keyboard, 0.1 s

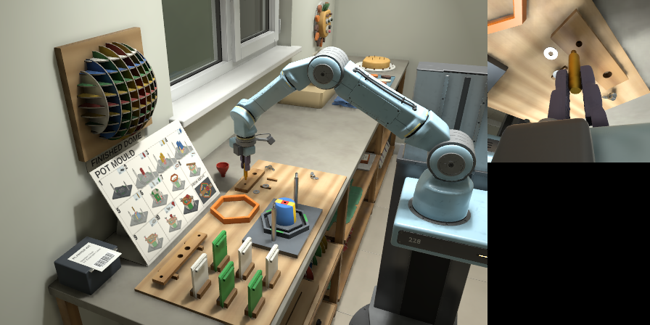R -5 684 1309, 0 100 0, -56 0 83, 13. Base. Camera 784, -1 45 89, 100 2 0

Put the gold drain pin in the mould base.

> d7 r13 s15 e1 x13
